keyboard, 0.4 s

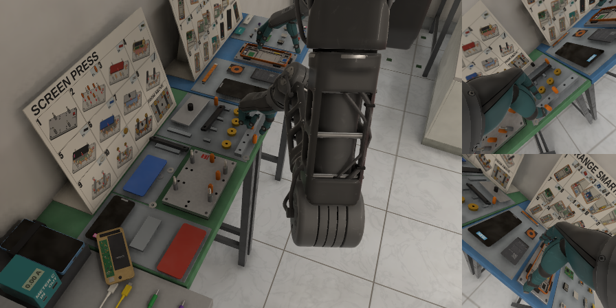R 160 710 1111, 0 100 0, -98 0 21, 96, tips 15 -12 123, 21 106 124, 4 106 125, -13 107 122. L 77 736 780, 0 100 0, 84 0 -54, 12, tips 15 -28 125, 15 -66 126, 6 -44 74, -10 -40 66. Base. Camera 801, 1 73 68, 100 -2 0

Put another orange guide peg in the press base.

L> a1 f12 s1
